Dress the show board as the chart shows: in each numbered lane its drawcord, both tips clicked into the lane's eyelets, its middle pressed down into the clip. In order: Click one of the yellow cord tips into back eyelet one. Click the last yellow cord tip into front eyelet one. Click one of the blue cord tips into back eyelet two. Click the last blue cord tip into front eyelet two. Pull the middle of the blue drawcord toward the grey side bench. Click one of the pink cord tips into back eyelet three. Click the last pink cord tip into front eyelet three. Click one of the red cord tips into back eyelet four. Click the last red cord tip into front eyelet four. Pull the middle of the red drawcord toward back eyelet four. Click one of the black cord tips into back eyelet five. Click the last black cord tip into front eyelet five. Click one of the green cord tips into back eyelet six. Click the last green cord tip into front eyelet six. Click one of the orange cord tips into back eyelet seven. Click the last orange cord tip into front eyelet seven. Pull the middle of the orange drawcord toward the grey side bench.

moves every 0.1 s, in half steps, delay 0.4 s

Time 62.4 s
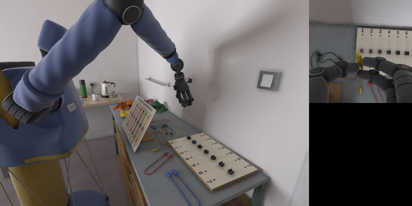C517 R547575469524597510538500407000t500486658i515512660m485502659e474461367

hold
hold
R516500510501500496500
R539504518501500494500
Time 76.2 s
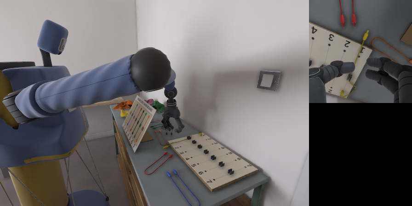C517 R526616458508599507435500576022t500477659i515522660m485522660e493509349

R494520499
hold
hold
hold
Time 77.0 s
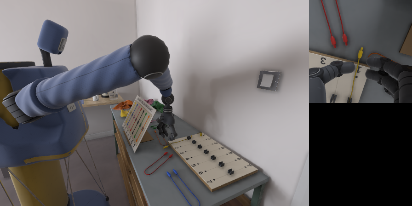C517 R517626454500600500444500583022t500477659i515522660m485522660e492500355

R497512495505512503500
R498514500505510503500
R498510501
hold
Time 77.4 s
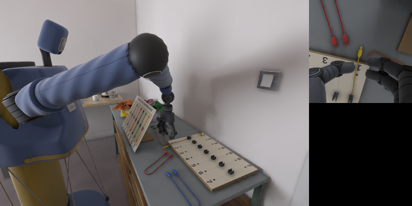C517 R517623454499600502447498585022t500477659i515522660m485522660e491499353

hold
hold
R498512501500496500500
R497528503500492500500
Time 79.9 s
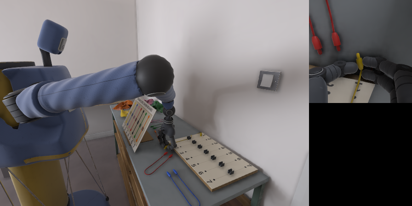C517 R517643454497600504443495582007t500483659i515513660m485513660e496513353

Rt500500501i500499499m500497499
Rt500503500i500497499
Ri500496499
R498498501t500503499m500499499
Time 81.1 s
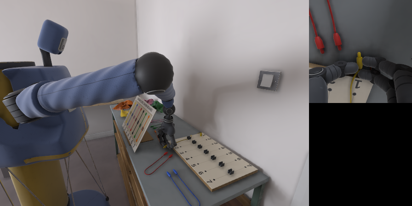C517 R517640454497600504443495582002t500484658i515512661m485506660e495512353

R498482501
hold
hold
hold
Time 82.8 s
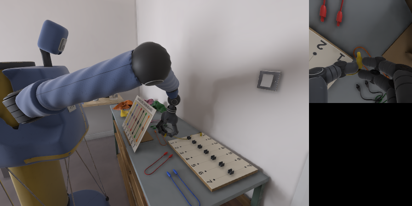C517 R516625465483597517413477544002t500484658i515512661m485505660e493505353

R520502527537458492500
R520506509535464490500
R522510487534470488500
R524514469532474485500e481538434
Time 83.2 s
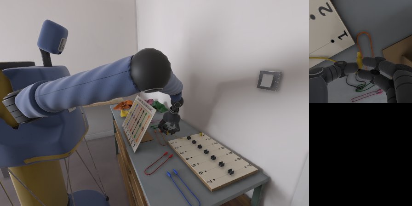C517 R519625474480592534403477506002t500484658i515512661m485505660e493509348

R523514464530478485500
R520512470528482488500
R513512479520488492500
R508506485513492497500
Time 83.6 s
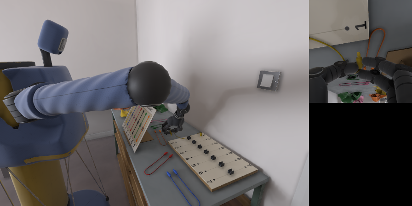C517 R524627475476583550404487476002t500484658i515512661m485505660e492517341

R503500495507496498500
R500498500
hold
hold
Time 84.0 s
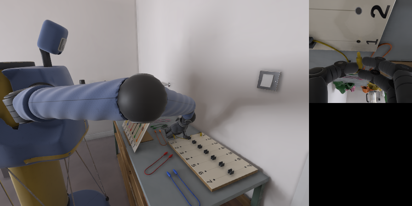C517 R528629469475576561407499463002t500484658i515512661m485505660e489524330

R498502500505500503500
R497504497511500505500
R497508493513500505500
R499506494513500505500
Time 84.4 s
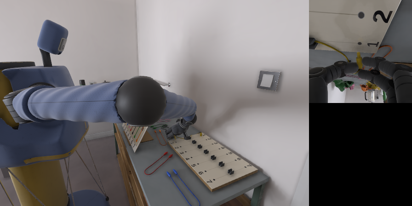C517 R529630469475574562407500462002t500484658i515512661m485505660e488525328

R499508496511500505500
R501508496510500502500
R501510494506500501500
R504508493
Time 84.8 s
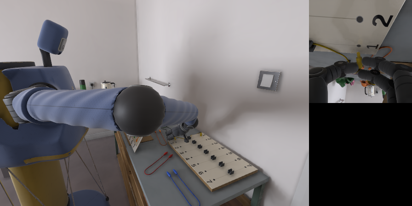C517 R529631468472569567408500462002t500484658i515512661m485505660e487530325

R506504493
R504502491
R505500489
R507498489
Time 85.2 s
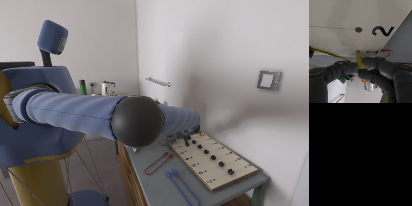C517 R529633467471565571408500462002t500484658i515512660m485505660e486535322

R507498489
R507500487
R508502485
R507504487
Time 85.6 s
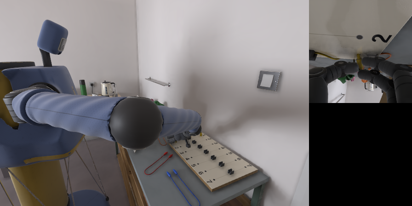C517 R530634464471564571408500462001t500485658i515511660m485505659e486535321

R504506491492502498500
R501510496484502496500
R498514501481500493500
R497516503479500493500e514464534
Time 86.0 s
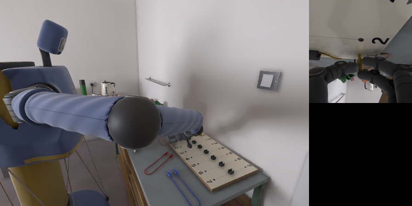C517 R532633462471564571408501462001t500484658i515512661m485504658e485535321

R497518503479500493500
R497520503481500493500
R496524501484500496500
R496528499488500497500
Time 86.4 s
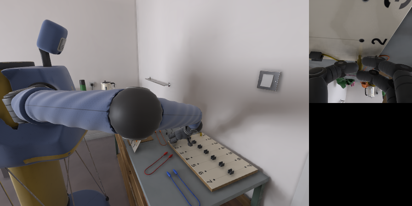C517 R533633461474572565407501462000t500484658i515511660m485502655e486530323

R494530499
R492532498496500501500
hold
hold
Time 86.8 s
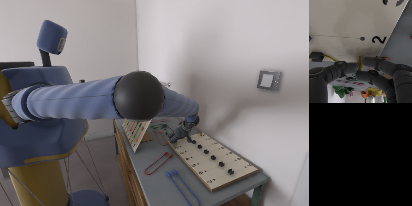C517 R533633462478579556407501462000t500484658i515511660m485501653e488523329

R495532497
hold
hold
hold
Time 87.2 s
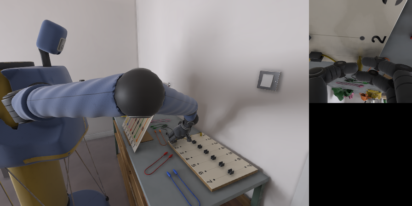C517 R532633462478581555408501462000t500483657i515511660m485501653e488521330

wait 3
R496518499
R498506501
R498502500
R495498497
R495502497
R494506499
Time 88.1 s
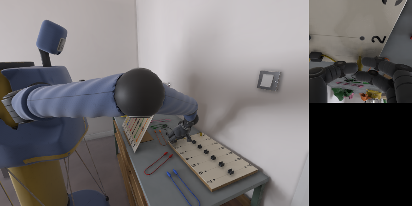C517 R533633462478581555408501462000t500483658i515511660m485501653e488521330

R496508499t500503499
R498506501
hold
R497504503i500499500m500501502
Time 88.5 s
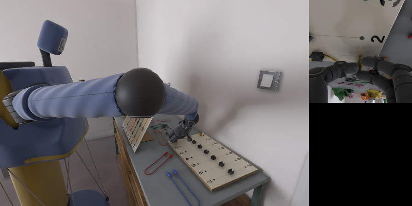C517 R533632461478581555408500462000t500485658i515509659m485502656e488521330

R495504505
R493504504
R492504500
R490504498
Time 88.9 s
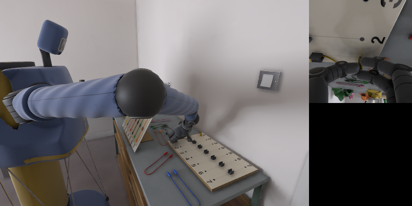C517 R533633461478581555408500462000t500486658i515509659m485502657e488521330

R493504496
R495504497
R499504498t500503499
R500504498
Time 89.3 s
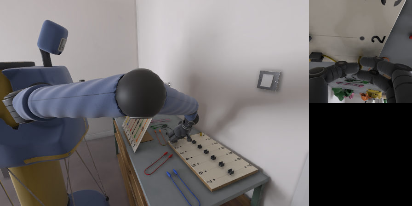C517 R533633461478581555408500462000t500485658i515508659m485503657e488521330

R501504502
R502504507m500500502
R500504510
R496504509
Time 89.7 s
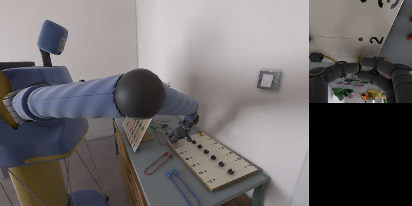C517 R533633461478581555408500462000t500486658i515508659m485503657e488521329

R490504508i500499500
R488504505
R492510498
R497516495
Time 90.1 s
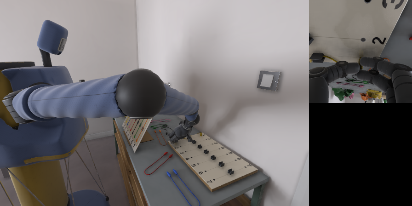C517 R533633461478581555408500462000t500487658i515508659m485502658e488521330

R495520497
R494522501t500503499
R494522501e505508505
R496524501
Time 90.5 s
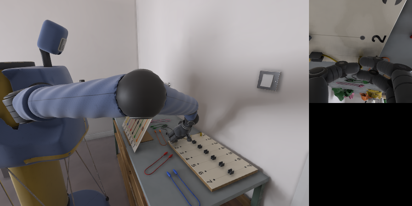C517 R533633462478581555408500462000t500486658i515507659m485502658e488522330

hold
R492516500
hold
hold
